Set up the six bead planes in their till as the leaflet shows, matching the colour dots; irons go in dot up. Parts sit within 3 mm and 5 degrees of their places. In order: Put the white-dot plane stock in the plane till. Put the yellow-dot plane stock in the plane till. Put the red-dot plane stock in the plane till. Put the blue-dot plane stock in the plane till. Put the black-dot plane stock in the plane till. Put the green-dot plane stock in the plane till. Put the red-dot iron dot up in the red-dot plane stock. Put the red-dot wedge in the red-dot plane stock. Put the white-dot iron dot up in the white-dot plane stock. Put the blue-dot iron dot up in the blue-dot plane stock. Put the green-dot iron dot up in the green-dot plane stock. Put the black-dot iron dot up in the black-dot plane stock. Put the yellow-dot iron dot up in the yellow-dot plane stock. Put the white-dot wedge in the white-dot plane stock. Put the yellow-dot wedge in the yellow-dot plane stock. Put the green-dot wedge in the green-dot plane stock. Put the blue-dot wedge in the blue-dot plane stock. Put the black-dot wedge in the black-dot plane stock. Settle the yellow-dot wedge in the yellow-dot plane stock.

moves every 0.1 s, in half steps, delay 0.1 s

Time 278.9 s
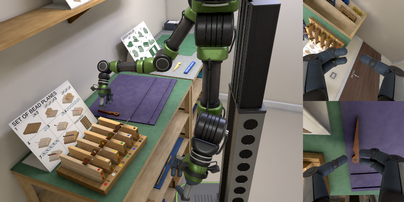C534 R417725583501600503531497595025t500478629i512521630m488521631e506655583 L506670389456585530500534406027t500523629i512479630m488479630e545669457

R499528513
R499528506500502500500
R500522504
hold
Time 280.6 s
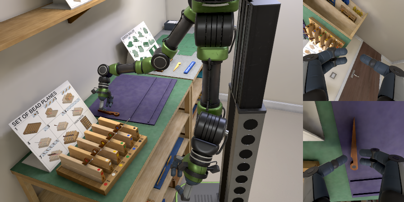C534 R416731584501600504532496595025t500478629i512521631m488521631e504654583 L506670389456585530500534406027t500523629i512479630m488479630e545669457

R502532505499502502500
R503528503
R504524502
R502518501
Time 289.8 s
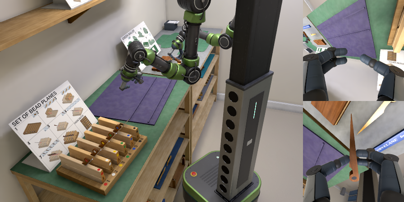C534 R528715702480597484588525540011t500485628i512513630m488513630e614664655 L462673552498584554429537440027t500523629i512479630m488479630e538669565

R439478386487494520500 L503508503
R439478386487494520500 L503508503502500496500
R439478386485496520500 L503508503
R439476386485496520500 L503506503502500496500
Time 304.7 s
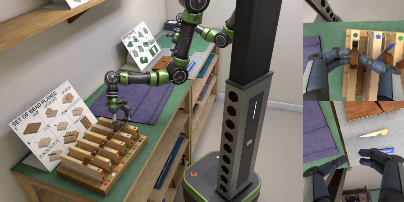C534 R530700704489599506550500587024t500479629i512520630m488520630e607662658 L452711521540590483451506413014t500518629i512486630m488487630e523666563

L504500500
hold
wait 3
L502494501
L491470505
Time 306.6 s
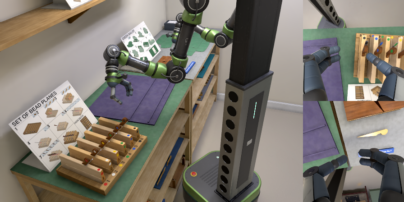C534 R530700704489599506550500587024t500479629i512520630m488520630e607662658 L454682534538591482450504414060t500539637i512462639m488462638e520666566

L504498500
hold
hold
L485504469t500492492i500509492m500508492
L466512437t500488492i500512492m500512492
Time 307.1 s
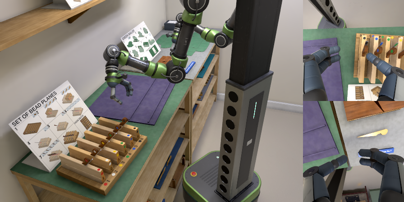C534 R530700704489599506550500587024t500479629i512520630m488520630e607662658 L453682533538591482450504413056t500537636i512464637m488464637e520666566

L449520408t500489494i500511494m500511494
L440524393t500491498i500509498m500509498
L435524384499498502500t500494499i500508499m500511499
L434524381t500494499m500505499
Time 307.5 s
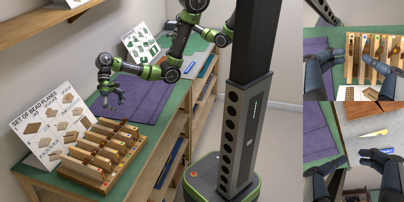C534 R530700704489599506550500587024t500479629i512520630m488520630e607662658 L443687515539590483451505413030t500525630i512477631m488477631e510662559

L433524383t500494500i500505500m500505500
L433524383t500495500i500504500m500503500
L438526388t500497498i500503499m500503499
L447530396t500498500i500502500m500502500
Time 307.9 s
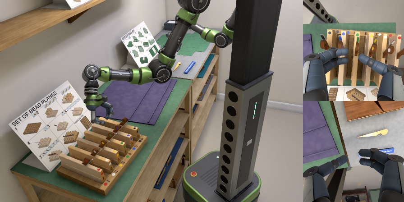C534 R530700704489599506550500587024t500479629i512520630m488520630e607662658 L431692494539590483451505413019t500519629i512482631m488482630e497654550

L469538421
L490544448t500500501
L504534476
L506516492
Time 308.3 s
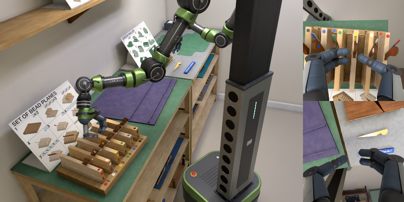C534 R530700704489599506550500587024t500479629i512520630m488520630e607662658 L427699483539591483451504413018t500518629i512483631m488483630e493650544

L505502498497500501500
hold
hold
hold
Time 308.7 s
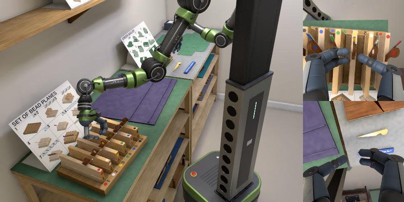C534 R530700704489599506550500587024t500479629i512520630m488520630e607662658 L427699483539590482451503413018t500518629i512483631m488483630e493650544

hold
L508512497
L514526493
L517536492
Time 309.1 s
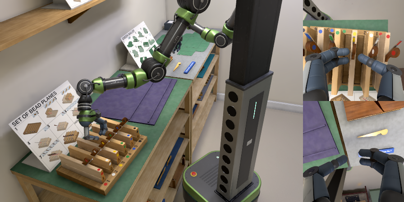C534 R530700704489599506549500587024t500479629i512520630m488520630e607662658 L428702482539590482451503413018t500518629i512483631m488483630e493650544

L517534492
L516530494
L513524495
L511514496
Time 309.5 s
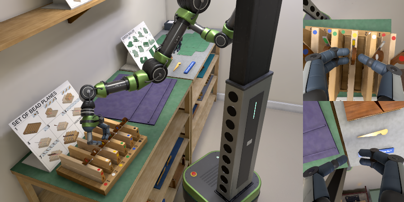C534 R530700704489599506550500587024t500479629i512520630m488520630e607662658 L430707481539590482451503413018t500518629i512483631m488483630e495651544

hold
hold
hold
Lt500495500i500505500m500505500
hold
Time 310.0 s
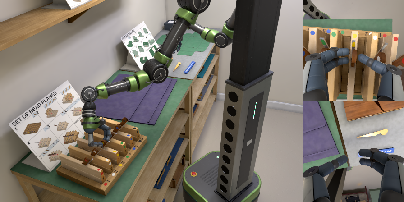C534 R530700704489599506550500587024t500479629i512520630m488520630e607662658 L430708481539590482451503413016t500517630i512484631m488484631e495651544

Lt500495500i500505500m500505500
Lt500495500i500505500m500505500
Lt500495500i500505500m500505500
Lt500499500i500501500m500501500
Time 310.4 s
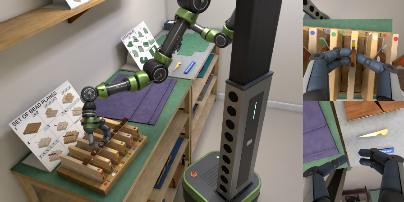C534 R530700704489599506550500587024t500479629i512520630m488520630e607662658 L430708481539590482451503413005t500512630i512489632m488489631e495651544

Lt500497497i500502498m500502498
Lt500494496i500504497m500504497
Lt500492494i500506496m500505496
Lm500505497
Lt500493496
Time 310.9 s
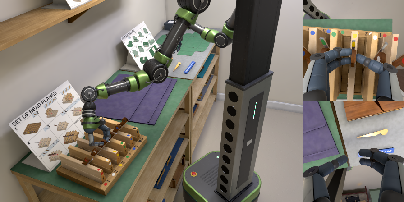C534 R530700704489599506550500587024t500479629i512520630m488520630e607662658 L430708481539590482451503413004t500511629i512489630m488490630e495651544

Lm500506498
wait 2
L499500502
L497504501
L497506503
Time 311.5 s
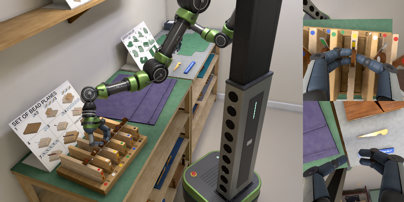C534 R530700704489599506550500587024t500479629i512520630m488520630e607662658 L430708481539590482451503413004t500511629i512490630m488490630e495651544

L497506503
hold
hold
hold
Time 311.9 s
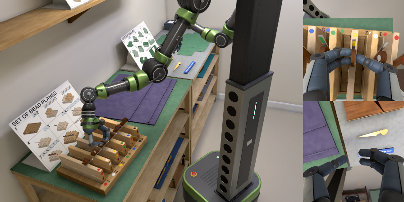C534 R530700704489599506549500587024t500479629i512520630m488520630e607662658 L430709481539590482451503413004t500511629i512490630m488490630e494651544

L507502499
L512500497
L513500495
hold
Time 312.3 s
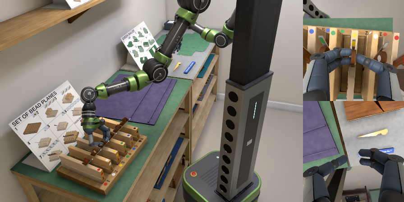C534 R530700704489599506550500587024t500479629i512520630m488520630e607662658 L430709481538591482451503413004t500511629i512490630m488490630e495651544

hold
hold
hold
hold
L507496499
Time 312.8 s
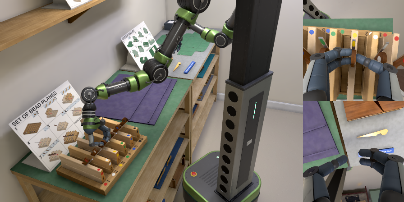C534 R530700704489599506550500587024t500479629i512520630m488520630e607662658 L430709481538590482451503413004t500511629i512490630m488490630e495651544

L505494498
hold
hold
hold
hold
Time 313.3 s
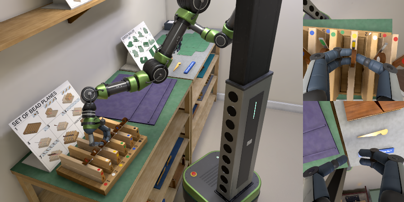C534 R530700704489599506549500587024t500479629i512520630m488520630e607662658 L430709481539590482451503413004t500511629i512490630m488490630e495651544

L504498500
hold
hold
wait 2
L508492497i500506498m500507496
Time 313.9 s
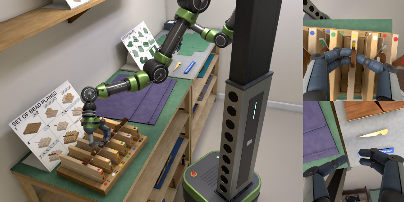C534 R530700704489599506550500587024t500479629i512520630m488520630e607662658 L431708481539590482451503413004t500511629i512490630m488490630e495651544

L513484495t500492495i500507497
L516478494
L515478496
L512484497
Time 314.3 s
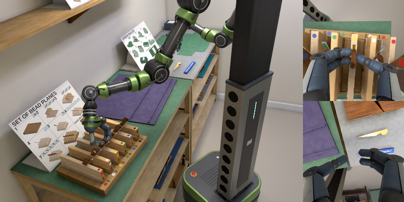C534 R530700704489599506550500587024t500479629i512520630m488520630e607662658 L432706480538590482451503413004t500511629i512490630m488490630e497652544

Lt500492496
hold
hold
L497506503
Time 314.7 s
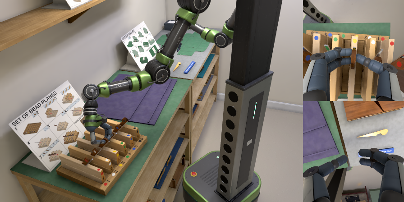C534 R530700704489599506550500587024t500479629i512520630m488520630e607662658 L433705480539590482451503413004t500511629i512490630m488490630e498653544

L493512506
L490516509
L490514507
L491512505
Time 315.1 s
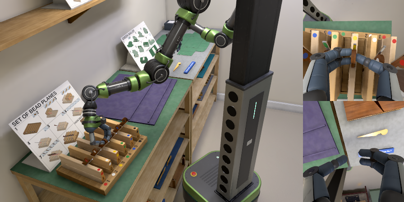C534 R530700704489599506550500587024t500479629i512520630m488520630e607662658 L431707481539590482451503413004t500511629i512490630m488490630e496652544

L494510504
L494508504
L496508505501502503500
hold
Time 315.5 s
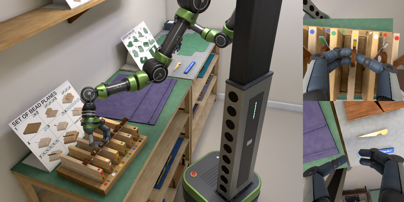C534 R530700704489599506549500587024t500479629i512520630m488520630e607662658 L430709481539590482451503413004t500511629i512490630m488490630e495651544

hold
L499504502500500500500
hold
hold
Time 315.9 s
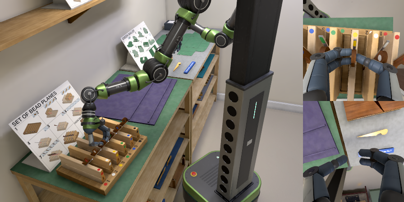C534 R530700704489599506549500587024t500479629i512520630m488520630e607662658 L430709481538591482451503413004t500511629i512490630m488490630e495651544

hold
L504498502
L507494499
L507492499
L505490498
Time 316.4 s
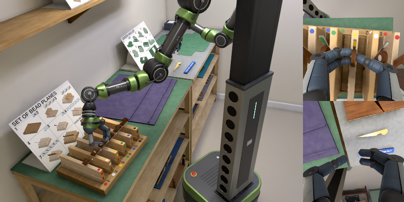C534 R530700704489599506550500587024t500479629i512520630m488520630e607662658 L430709481538591482451503413004t500511629i512490630m488490630e495651544

hold
hold
hold
L504494500
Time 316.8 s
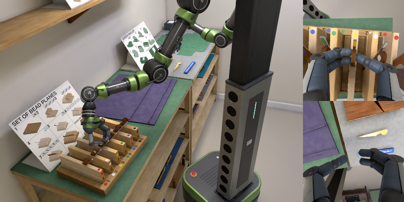C534 R530700704489599506550500587024t500479629i512520630m488520630e607662658 L430708481538591482451503413004t500511629i512490630m488490630e495652544

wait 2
L503498499
L503500499t500494497i500505498m500506497
L504500500t500498499i500502499m500502499
Lt500501500i500499500m500499500
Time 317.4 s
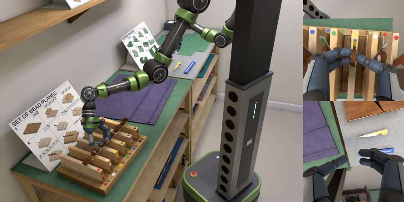C534 R530700704489599506550500587024t500479629i512520630m488520630e607662658 L430709481538591482451503413004t500511629i512490631m488490630e495651544

Lt500502500i500498500m500498500
Lt500503500i500497500m500497500
Lt500503499i500496499m500496499
hold
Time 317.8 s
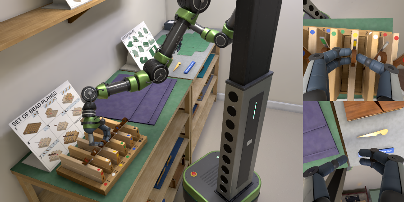C534 R530700704489599506550500587024t500479629i512520630m488520630e607662658 L430709481538591482451503413011t500515630i512487631m488487630e496652544

Li500498500m500498500
Lt500501500
Lm500499501
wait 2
L502492501
L490464507
L482430516t500505501i500496500m500496500
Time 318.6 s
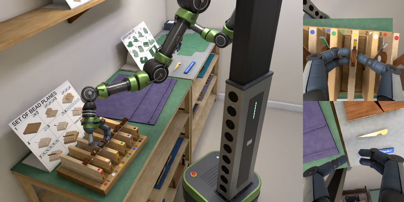C534 R530700704489599506550500587024t500479629i512520630m488520630e607662658 L430708481538591482451503413014t500516629i512484631m488485631e495651544

L485398528t500513501i500487500m500487500
L501388538t500517501i500483501m500483501
L514400539t500513501
L519422532
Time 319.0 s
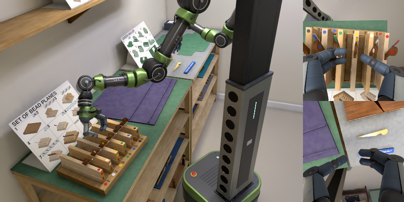C534 R530700704489599506550500587024t500479629i512520630m488520630e607662658 L428691487537591481451502413040t500530630i512472631m488472631e495652547

L515452520
hold
hold
hold
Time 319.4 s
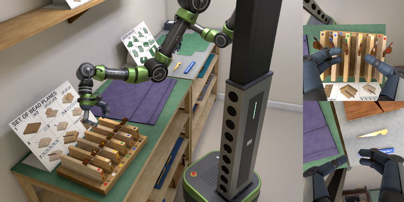C534 R530700704489599506550500587024t500479629i512520630m488520630e607662658 L430683490538591481451503413049t500534631i512467632m488467632e495652548

hold
hold
hold
hold
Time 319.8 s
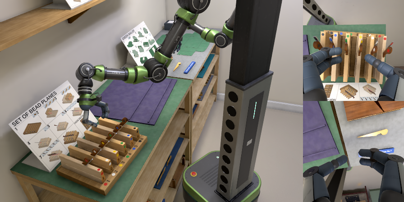C534 R530700704489599506550500587024t500479629i512520630m488520630e607662658 L429683490538591482451503413049t500534631i512467632m488467632e495652548

hold
hold
hold
hold
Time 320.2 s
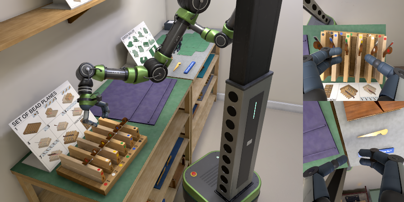C534 R530700704489599506550500587024t500479629i512520630m488520630e607662658 L429683490538591482451503413049t500534631i512467632m488467632e495652548

hold
hold
hold
hold
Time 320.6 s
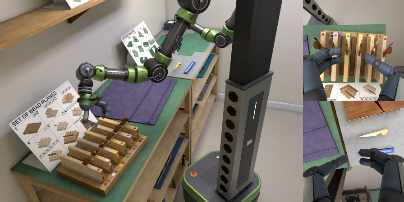C534 R530700704489599506550500587024t500479629i512520630m488520630e607662658 L429684490538591482451503413049t500534631i512467632m488467632e495652548

done
